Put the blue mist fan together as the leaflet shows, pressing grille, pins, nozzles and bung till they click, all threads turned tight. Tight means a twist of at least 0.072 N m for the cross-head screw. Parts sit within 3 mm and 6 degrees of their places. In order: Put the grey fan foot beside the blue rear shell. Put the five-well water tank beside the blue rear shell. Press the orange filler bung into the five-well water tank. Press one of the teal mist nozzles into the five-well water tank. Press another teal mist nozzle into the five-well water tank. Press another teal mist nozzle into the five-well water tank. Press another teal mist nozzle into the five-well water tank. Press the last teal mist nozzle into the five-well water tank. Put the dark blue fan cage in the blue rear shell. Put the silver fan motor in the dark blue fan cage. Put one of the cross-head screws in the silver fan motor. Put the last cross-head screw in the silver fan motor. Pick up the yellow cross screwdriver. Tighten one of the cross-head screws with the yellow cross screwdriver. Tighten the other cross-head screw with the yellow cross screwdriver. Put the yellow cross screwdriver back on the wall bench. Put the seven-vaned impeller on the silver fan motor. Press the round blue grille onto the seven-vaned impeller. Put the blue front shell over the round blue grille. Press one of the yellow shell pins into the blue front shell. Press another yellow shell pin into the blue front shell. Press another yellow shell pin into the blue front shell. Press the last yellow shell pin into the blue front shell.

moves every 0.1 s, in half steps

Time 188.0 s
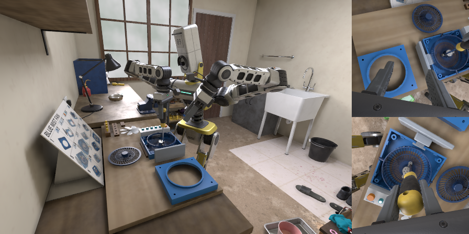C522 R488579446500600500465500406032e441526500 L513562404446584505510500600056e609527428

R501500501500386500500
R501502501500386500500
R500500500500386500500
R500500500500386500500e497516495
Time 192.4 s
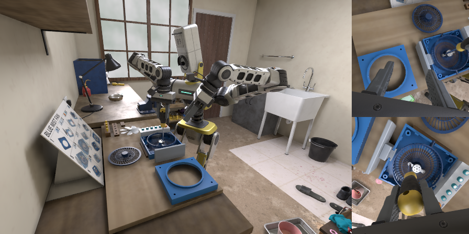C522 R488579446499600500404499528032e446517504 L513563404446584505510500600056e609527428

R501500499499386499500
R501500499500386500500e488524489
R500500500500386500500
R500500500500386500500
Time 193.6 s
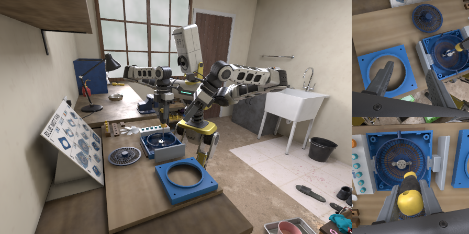C522 R489579446500600500566500425032e439534498 L513563404446584505510500600056e609527428

R501502501500394500500e497516495
R500510500500434500500
R500514500500476500500
R500512500
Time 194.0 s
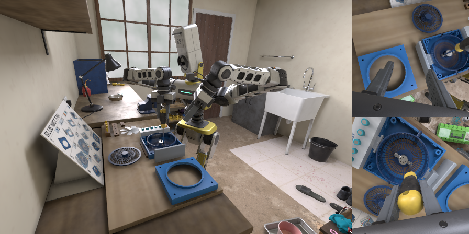C522 R489580447500600500594500466032e438537497 L513562404446584505510500600056e609527428

hold
hold
R500514500500548500500
R500514497500596500500
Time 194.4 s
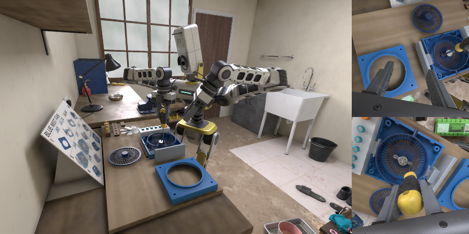C522 R489580447500600499584500446032e438536497 L513563404446584505510500600056e609527428

R500514497500614500500
R499514499500616500500e503480508
R499514499500618500500e505474510
R499514499500618500500
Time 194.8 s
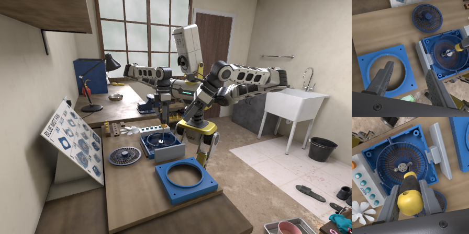C522 R489580446500600500515500401032e439531499 L513562404446584505510500600056e609527428

R499514499500618500500
R499514499500618500500
R499514499500616500500
R499514499501616501500
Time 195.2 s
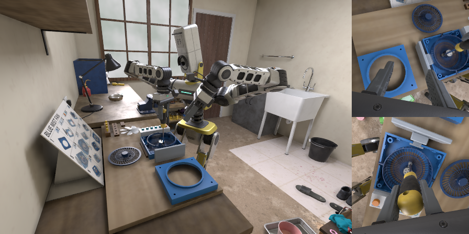C522 R489580446500600499435500424032e441527500 L513563404446584505510500600056e609527428

R497514500501618501500e512474508
R497514500500618500500e512470511
R497514500500618500500e513472509
R497514500501618501500e516474509
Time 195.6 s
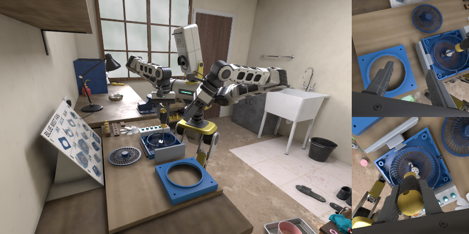C522 R488580446500600499400500500032e443520503 L513562404446584505510500600056e609527428

R497514500501616501500e517474507
R499514501501616501500e519474509
R499514501501618501500e522472509
R499514501501618501500e525472508
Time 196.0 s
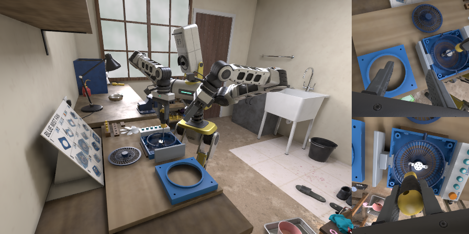C522 R488580446500600500434500575032e447514505 L513563404446584505510500600056e609527428

R499514501501618501500e527472508
R499514501501618501500e530472508
R499514501503616500500e533472508
R499512501501608499500
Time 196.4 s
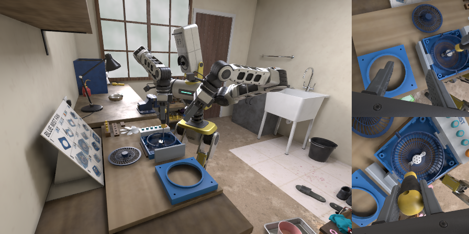C522 R488580446500600500513500599032e453508507 L513563404446584505510500600056e609527428

R499506501501570501500
R500498500501520501500
R500496500501460501500
R500496500500412500500
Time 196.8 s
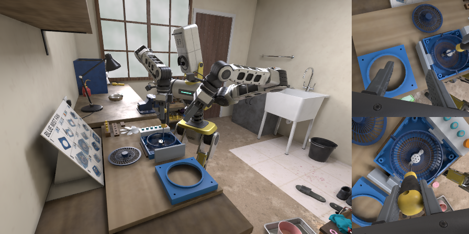C522 R488580447500600500519500598032e455506508 L513563404446584505510500600056e609527428

R497498500500390500500
R497500500500386500500
R499500499500386500500
R501500499500388500500
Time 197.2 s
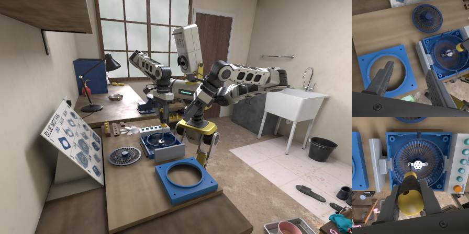C522 R488580446499600500431500573032e448513505 L513563404446584505510500600056e609527428

R501500499500388500500
R501500499500386500500e482526490
R500500500501386499500
R500500500500386500500
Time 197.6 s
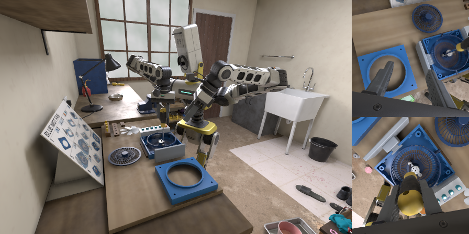C522 R488580446500600500400500497032e444519503 L513563404446584505510500600056e609527428

R501500499500386500500
R501500499500386500500
R500500500500386500500e491524492
R500500500500386500500
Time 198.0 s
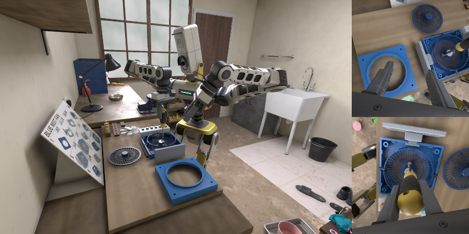C522 R488580446500600500437499422032e441526501 L513563404446584505510500600056e609527428

R501500501500384500500
R501502501500384500500
R501502501500386500500e494520492
R500500500500386500500
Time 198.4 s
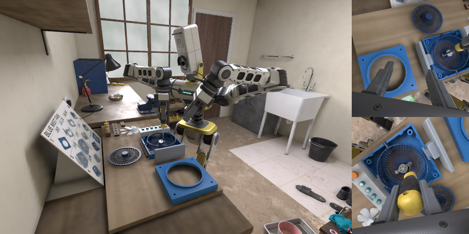C522 R489580446500600499518499402032e439531499 L513562404446584505510500600056e609527428

R500500500501386501500
R501500501501386501500
R501500501500386500500
R501502501500394500500
